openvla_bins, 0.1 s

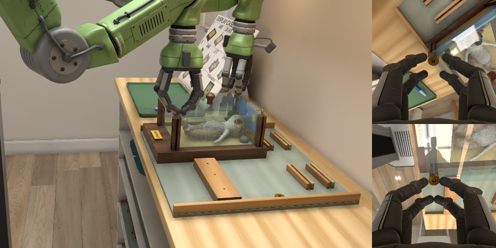R -16 -35 1005, -5 95 29, 97 -2 23, 19, tips 18 -17 147, 18 17 147, -18 7 143, -18 -8 143. L 135 -103 1229, -10 93 36, -39 30 -87, 25, tips 19 21 147, 18 -20 146, -18 -19 146, -18 19 146. Base. Camera 455, 7 -94 -34

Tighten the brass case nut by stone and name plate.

130 125 125 128 128 128 58 128 127 128 128 130 128 128 132 129 128 124 129 128 125 127 128 128 128 62 127 127 128 128 129 128 128 128 128 128 128 128 128 128 128
